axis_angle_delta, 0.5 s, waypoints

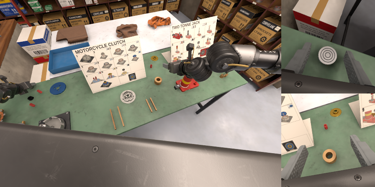R 585 -119 238, 75 32 -59, 39 -92 0, 78. L 473 875 24, 60 42 -69, 58 -82 0, 61. Base. Camera 118 8 669, 51 5 -86, 11 -99 0

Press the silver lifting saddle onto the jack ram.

right position: -0.1 -0.1 0.1; rotation: 0.60 -0.80 0.02 0.1
left position: 0.2 0.1 -0.6; rotation: 0.99 0.01 0.10 0.5
base: 0.0 0.0 0.0
